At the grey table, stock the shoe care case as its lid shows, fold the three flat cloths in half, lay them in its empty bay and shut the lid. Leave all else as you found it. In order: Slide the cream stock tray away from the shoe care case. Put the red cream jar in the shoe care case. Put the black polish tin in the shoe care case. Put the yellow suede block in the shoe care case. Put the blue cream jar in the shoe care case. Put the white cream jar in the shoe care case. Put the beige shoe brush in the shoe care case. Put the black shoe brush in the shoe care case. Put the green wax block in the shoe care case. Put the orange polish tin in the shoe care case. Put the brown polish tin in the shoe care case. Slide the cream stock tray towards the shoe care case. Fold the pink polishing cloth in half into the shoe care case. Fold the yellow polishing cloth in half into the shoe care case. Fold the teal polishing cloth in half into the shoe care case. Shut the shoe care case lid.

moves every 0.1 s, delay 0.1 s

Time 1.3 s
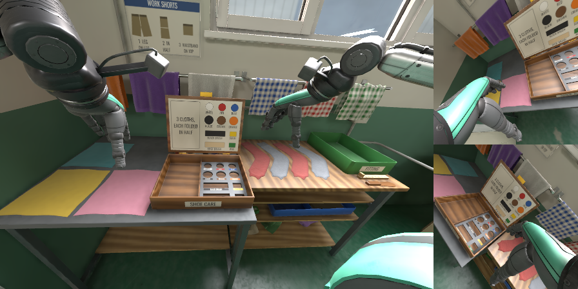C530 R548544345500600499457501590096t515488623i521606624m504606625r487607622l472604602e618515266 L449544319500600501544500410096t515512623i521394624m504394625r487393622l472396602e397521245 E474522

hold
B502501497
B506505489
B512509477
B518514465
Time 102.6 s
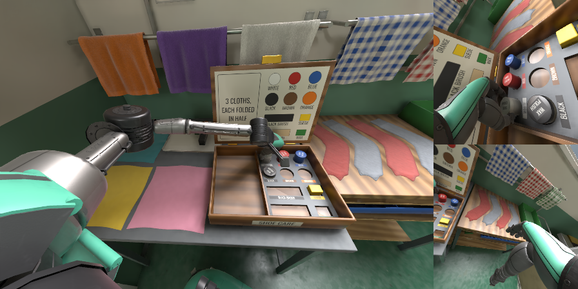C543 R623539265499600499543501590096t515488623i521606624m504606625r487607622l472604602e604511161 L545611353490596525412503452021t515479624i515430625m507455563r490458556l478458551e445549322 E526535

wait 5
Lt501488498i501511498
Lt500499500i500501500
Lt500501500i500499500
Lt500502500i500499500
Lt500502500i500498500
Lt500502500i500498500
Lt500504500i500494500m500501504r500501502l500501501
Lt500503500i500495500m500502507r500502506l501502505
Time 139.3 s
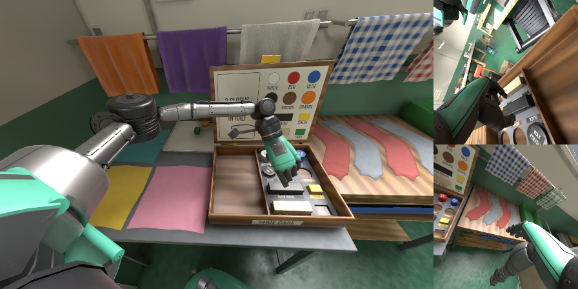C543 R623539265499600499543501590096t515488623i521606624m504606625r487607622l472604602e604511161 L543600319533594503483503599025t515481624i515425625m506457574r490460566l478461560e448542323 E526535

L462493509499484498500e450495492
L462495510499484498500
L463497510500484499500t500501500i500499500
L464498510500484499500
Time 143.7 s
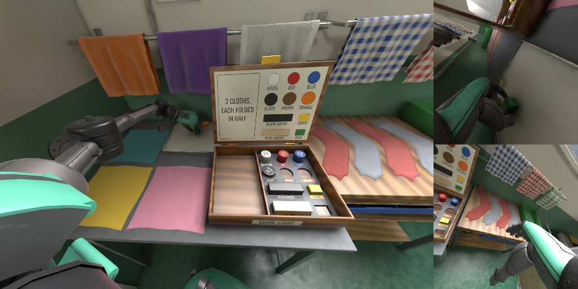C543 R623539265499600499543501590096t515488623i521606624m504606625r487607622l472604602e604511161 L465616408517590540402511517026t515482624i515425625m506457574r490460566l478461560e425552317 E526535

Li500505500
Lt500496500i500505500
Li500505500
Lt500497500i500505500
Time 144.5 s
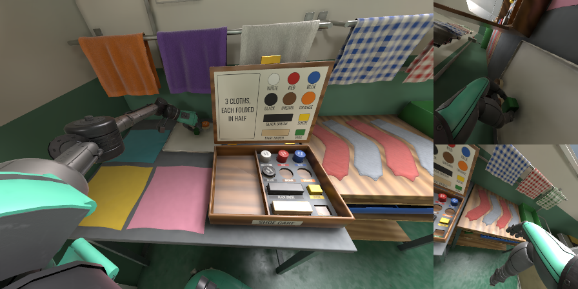C543 R623539265499600499543501590096t515488623i521606624m504606625r487607622l472604602e604511161 L465616408517590540402511517014t515474625i515434626m506457574r490460566l478461560e425552317 E526535

Lt501488497i502512496m500500497r500500497
Lt501487497m500500497l501500497
Lt501486497i501511497m500500497r500500497
Lm500500497r500500497l501500497
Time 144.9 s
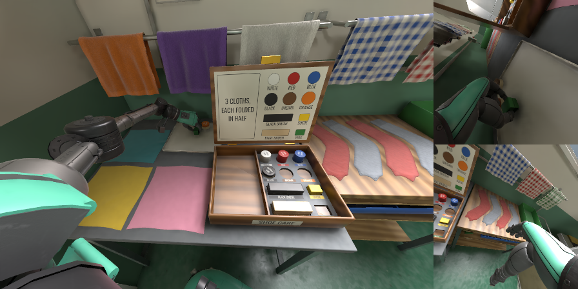C543 R623539265499600499543501590096t515488623i521606624m504606625r487607622l472604602e604511161 L464616408517590540402511517013t515474624i516436625m506457571r490460563l479461557e425552317 E526535

Lm500500497
Li502512497m500500497r500500497l500500498
Lm500500497l500500498
hold
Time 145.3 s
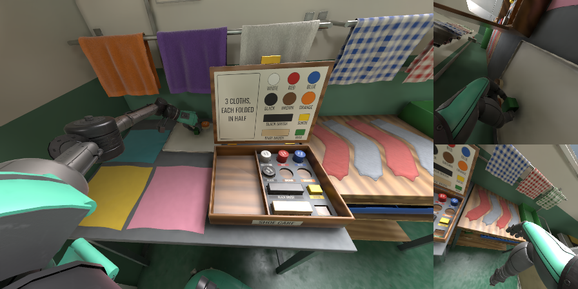C543 R623539265499600499543501590096t515488623i521606624m504606625r487607622l472604602e604511161 L465616408517590540402511517012t515473624i515435625m507456568r490460560l479461554e425552317 E526535

Lt501488497m500500497r500499498l500499498
L500496498
L499491495
L497486489m500499498r500499498l500499499
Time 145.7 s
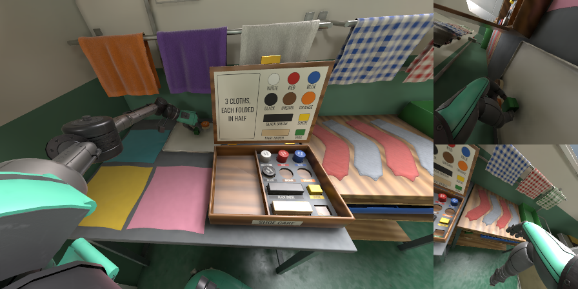C543 R623539265499600499543501590096t515488623i521606624m504606625r487607622l472604602e604511161 L465615408517590540402511516012t515473624i515435625m507456565r490459558l479460552e424552317 E526535

L496483482500501500500
L495483473500502500500
L494485464500503500500r499499499l500499499
L494486456499503499500
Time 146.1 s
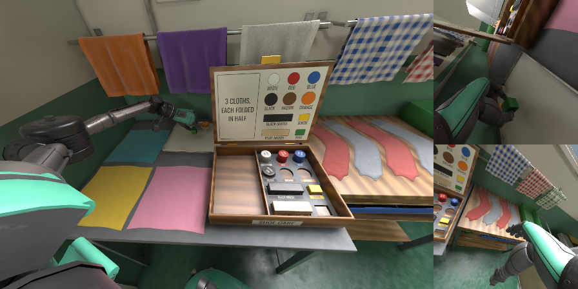C543 R623539265499600499543501590096t515488623i521606624m504606625r487607622l472604602e604511161 L463608399517590540402510518013t515473624i515435625m507455563r490459556l478459551e411548311 E526535

L495487453499503499500
L497488453499505500500
L499487455500508500500
L502487456500510499500
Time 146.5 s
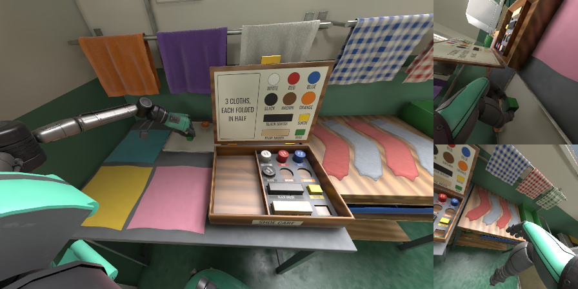C543 R623539265499600499543501590096t515488623i521606624m504606625r487607622l472604602e604511161 L461603379519590539403510524013t515473624i515435625m507455563r490458556l478458551e395542299 E526535

L504487455499510499500
L508487455499511500500
L510488456499511500500
L512491459499511500500
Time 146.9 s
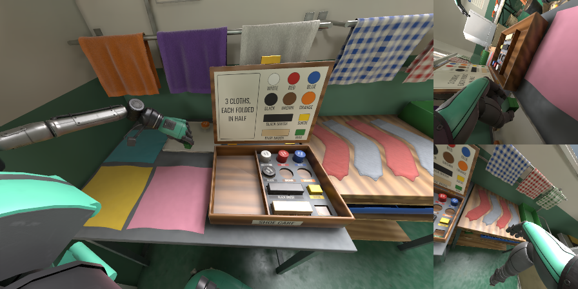C543 R623539265499600499543501590096t515488623i521606624m504606625r487607622l472604602e604511161 L464597360525590536408510538013t515473624i515435625m507455563r490458556l478458551e387537289 E526535

L514493463499511500500
L516495467500511500500
L518497471500512499500
L522498473499513499500
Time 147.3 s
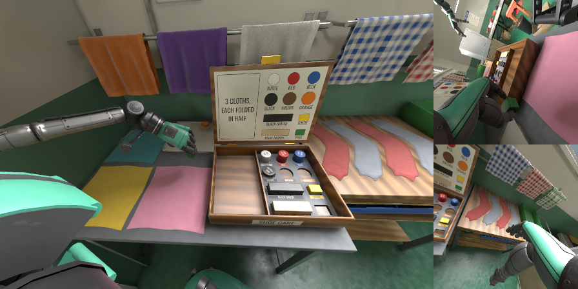C543 R623539265499600499543501590096t515488623i521606624m504606625r487607622l472604602e604511161 L470595345530590532415510551013t515473624i515435625m507455563r490458556l478458551e384535284 E526535

L527498474499514500500
L532498475500514500500
L535498476500514500500
L538499476499514500500
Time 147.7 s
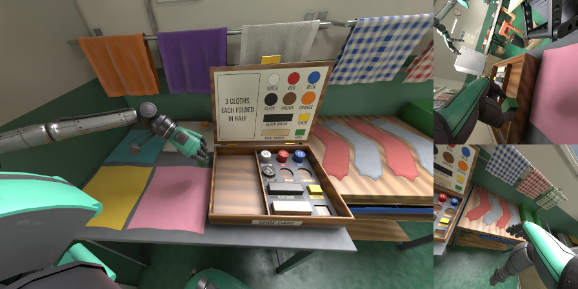C543 R623539265499600499543501590096t515488623i521606624m504606625r487607622l472604602e604511161 L482594333536590525427511567013t515473624i515435625m507455563r490458556l478458551e386537288 E526535

L540499477499514500500e520508527
L543498479500513499500e524506529
L544498480501513499500
L545499480500513500500
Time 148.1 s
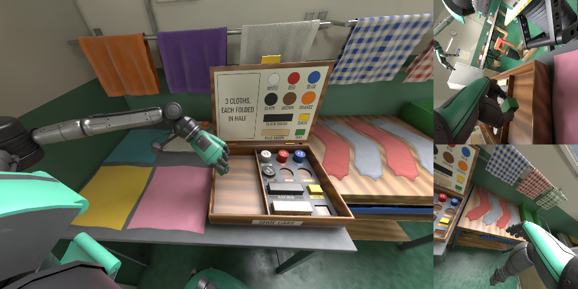C543 R623539265499600499543501590096t515488623i521606624m504606625r487607622l472604602e604511161 L500594324540590517442511581013t515473624i515435625m507455563r490458556l478458551e395540299 E526535

L545498482500513500500
L545499483500514500500
L545500484500513499500
L544499486499513499500e546506522
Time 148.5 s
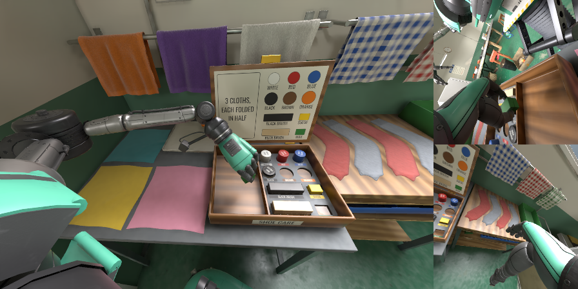C543 R623539265499600499544501590096t515488623i521606624m504606625r487607622l472604602e604511161 L519593316542590508459511591013t515473624i515435625m507455563r490458556l478458551e411544312 E526535

L543499487498512499500e548504519
L546500488497512499500e552506516
L549501489496511499500e557509512
L552501490495511499500e562508507
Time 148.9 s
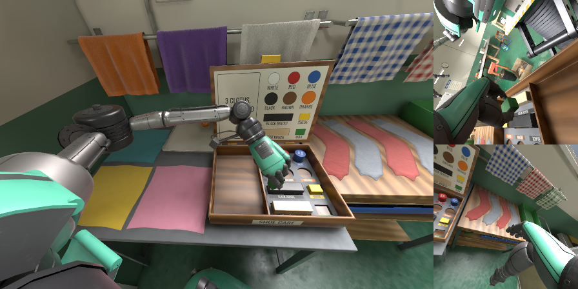C543 R622539265499600499543501590096t515488623i521606624m504606625r487607622l472604602e604511161 L539594310544590497477515596013t515473624i515435625m507455563r490458556l478458551e432547320 E526535

L553502490495511499500
L551503490496511498500
L547504491496511498500
L540505493496511499500
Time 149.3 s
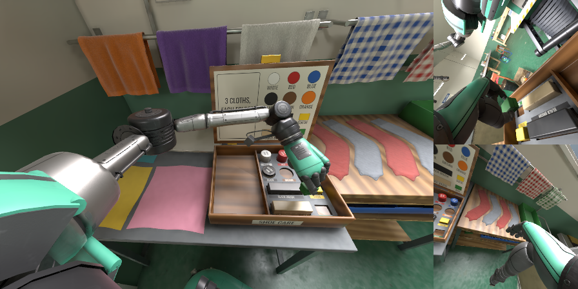C543 R623539265499600499544501590096t515488623i521606624m504606625r487607622l472604602e604511161 L561595305543588483493522597013t515473624i515435625m507455563r490458556l478458551e459551321 E526535

L532505494496511499500e552501482
L522508494497508499500e538500484
L513511495498504499500
L507518495
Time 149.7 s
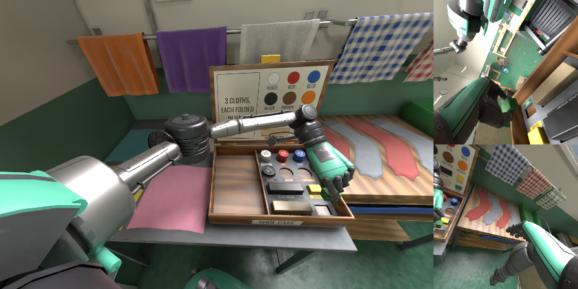C543 R622539265499600499544501590096t515488623i521606624m504606625r487607622l472604602e604511161 L573598302541587472507528596013t515473624i515435625m507455563r490458556l478458551e480553314 E526535

L505524495
L503523497501500500500
L502518497
L501511499
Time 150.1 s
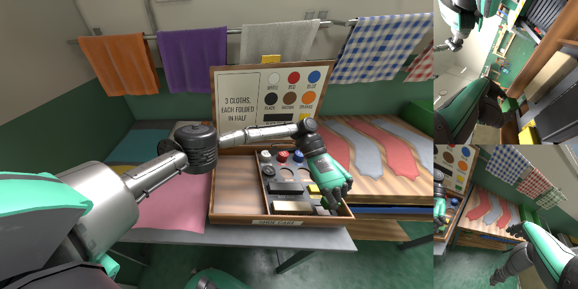C543 R623539265499600499543501590096t515488623i521606624m504606625r487607622l472604602e604511161 L575607301541587471508528596013t515473624i515435625m507455563r490458556l478458551e485557310 E526535

hold
hold
L499499500
hold
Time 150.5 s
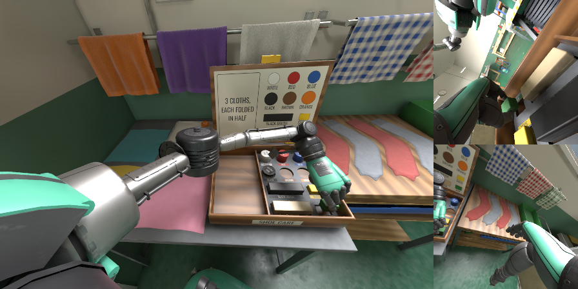C543 R623539265499600499543501590096t515488623i521606624m504606625r487607622l472604602e604511161 L575609300541587471508528596013t515473624i515435625m507455563r490458556l478458551e486558309 E526535

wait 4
L500500500
L500502500
L499504500
L499505500
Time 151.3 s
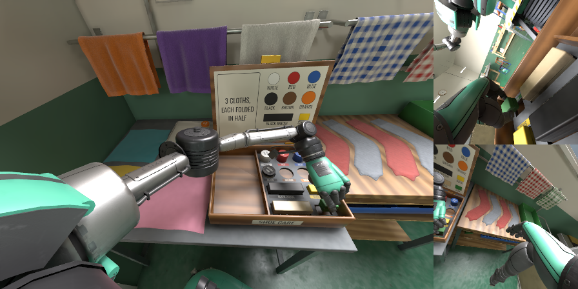C543 R623539265499600499543501590096t515488623i521606624m504606625r487607622l472604602e604511161 L575610300541587471508528596013t515473624i515435625m507455563r490458556l478458551e486558309 E526535

L500505500
L500504500
L500504500
L499504500
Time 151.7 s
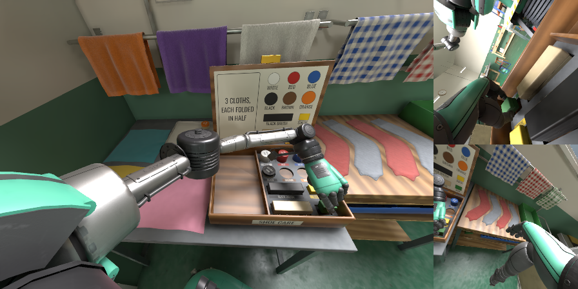C543 R623539265499600499543501590096t515488623i521606624m504606625r487607622l472604602e604511161 L575612300541587471508528596013t515473624i515435625m507455563r490458556l478458551e486559308 E526535

L499505500
L500505500
L500499500
hold
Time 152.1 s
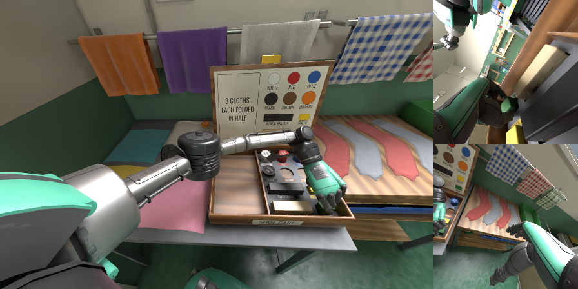C543 R623539265499600499543501590096t515488623i521606624m504606625r487607622l472604602e604511161 L575613300541587471508528596013t516473624i515435625m507455563r490458556l478458551e487560308 E526535

hold
hold
hold
hold
hold
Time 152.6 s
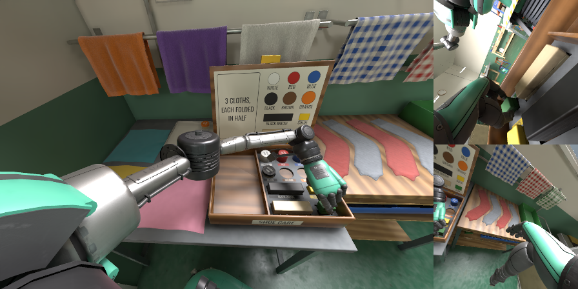C543 R623539265499600499543501590096t515488623i521606624m504606625r487607622l472604602e604511161 L575613300541587471508528596013t516473624i515435625m507455563r490458556l478458551e486560308 E526535

L500500499
hold
L499500499
hold
L500501500
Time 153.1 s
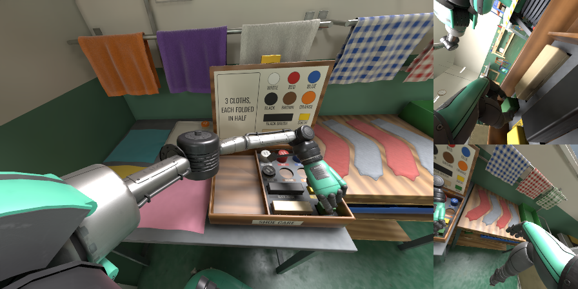C543 R623539265499600499543501590096t515488623i521606624m504606625r487607622l472604602e604511161 L575613300541587471508528596013t516473624i515435625m507455563r490458556l478458551e486560308 E526535

L500501500
L500502499
L500503500
L500500500
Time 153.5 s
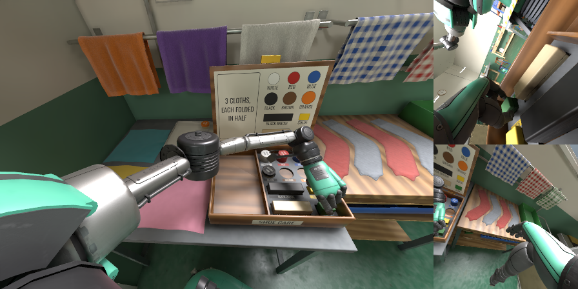C543 R623539265499600499543501590096t515488623i521606624m504606625r487607622l472604602e604511161 L575613300541587471508528596013t515473624i515435625m507455563r490458556l478458551e486560308 E526535

hold
hold
hold
hold
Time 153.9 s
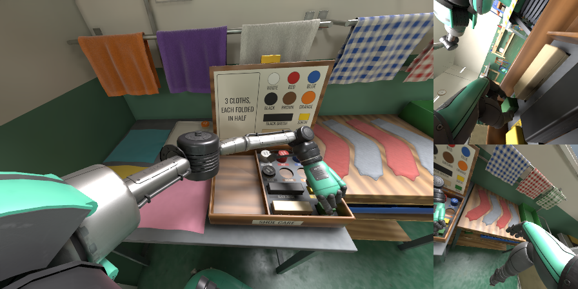C543 R623539265499600499543501590096t515488623i521606624m504606625r487607622l472604602e604511161 L575613300541587472508528596013t515473624i515435625m507455563r490458556l478458551e486560308 E526535

hold
L500499500t501489497i502511497r500499500
Lt500495499i500505499
L500498500t500501500i500499500r500501500
L500498501r500501500
Lt500502500i500498500
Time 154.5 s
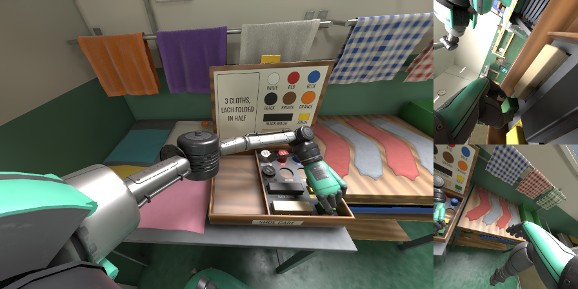C543 R623539265499600499543501590096t515488623i521606624m504606625r487607622l472604602e604511161 L575613300541587471508528596015t515474624i515434626m507455563r490458556l478458551e486560308 E526535

L500499500t500502500i500498500
Lt500503500i500497500
Lt500502500m500500501
Lt500501500m500501504r500501502l500501503
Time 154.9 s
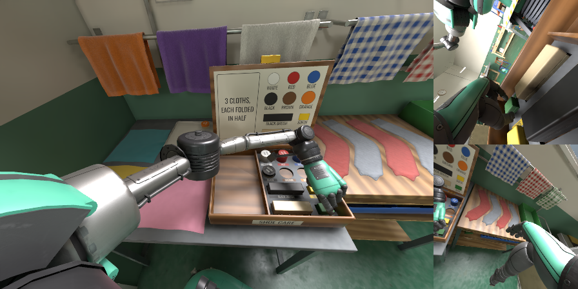C543 R623539265499600499543501590096t515488623i521606624m504606625r487607622l472604602e604511161 L575613300541587471508528596018t515477624i515431626m507455563r490458556l478458551e486560308 E526535

Lm500501507r500501506
Lm500501507r500501505l501502506
Lm500500506l501501503
L500499500m500500505r500499504l500500503
